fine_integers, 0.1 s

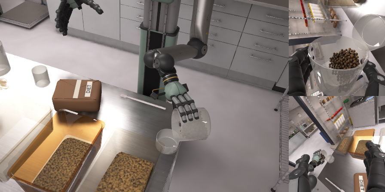R 582 -93 401, 69 65 -32, 52 -75 -39, 126, tips 0 -75 145, 23 74 147, 0 74 147, -23 74 147. L 638 344 132, 63 60 -50, -42 -28 -86, 111, tips 0 67 145, 23 -63 147, 0 -62 147, -23 -61 147. Camera 1313 405 857, -69 -23 -68, -36 93 6
58194,-9263,40089,-20986,-3413,-12761,12610,0,-7529,14510,2303,7361,14675,0,7361,14675,-2303,7361,14675,63767,34445,13230,-19107,9239,-4361,11105,0,6673,14533,2303,-6293,14681,0,-6201,14704,-2303,-6115,14728

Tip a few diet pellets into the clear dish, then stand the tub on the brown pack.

58166,-9234,40125,-20981,-3427,-12775,12610,0,-7528,14510,2303,7360,14675,0,7360,14675,-2303,7360,14675,63954,34238,13288,-18751,9450,-3861,9613,0,4194,14788,2303,-4952,14880,0,-4939,14882,-2303,-5116,14846
